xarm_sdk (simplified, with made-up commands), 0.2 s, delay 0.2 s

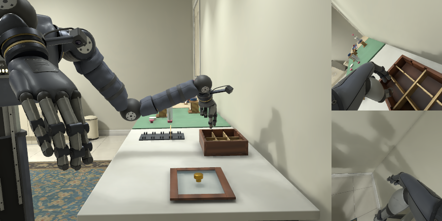R 602 -96 243, 0 0 -100, 100 0 0, 96, tips 15 -12 123, 21 106 124, 4 106 125, -13 107 122, -28 104 102. L 274 743 102, -3 7 -100, 44 -89 -8, 22, tips 14 -28 124, 24 -65 125, 6 -66 126, -10 -40 66, -21 -39 60. Base. Camera 983 -268 354, -69 70 -15, 72 70 -3
right.set_servo_cartesian([602.4, -96.1, 243.4, 179.9, -0.1, 89.9])
right.set_gripper_position(850)
right.move_thumb(14.9, -12.0, 123.1)
right.move_index(21.1, 105.6, 124.2)
right.move_middle(3.9, 106.3, 125.3)
right.move_ring(-12.5, 106.7, 121.6)
right.move_little(-28.2, 104.4, 102.2)
left.set_servo_cartesian([273.8, 743.0, 101.6, -175.6, -0.5, 26.4])
left.set_gripper_position(195)
left.move_thumb(14.5, -28.5, 124.2)
left.move_index(23.8, -65.3, 125.5)
left.move_middle(6.2, -65.7, 125.6)
left.move_ring(-9.9, -40.3, 65.8)
left.move_little(-21.0, -39.5, 59.5)
base.move(0.0, 0.0, 0.0)

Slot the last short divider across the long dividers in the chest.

right.set_servo_cartesian([602.6, -96.4, 243.2, 179.9, -0.1, 89.9])
left.set_servo_cartesian([213.1, 745.2, 102.0, -175.6, -0.1, 9.7])
left.move_thumb(14.6, -28.8, 124.3)
left.move_index(23.8, -64.8, 125.5)
left.move_middle(6.2, -65.8, 125.6)
left.move_ring(-10.0, -40.2, 65.8)
left.move_little(-20.7, -39.5, 59.6)
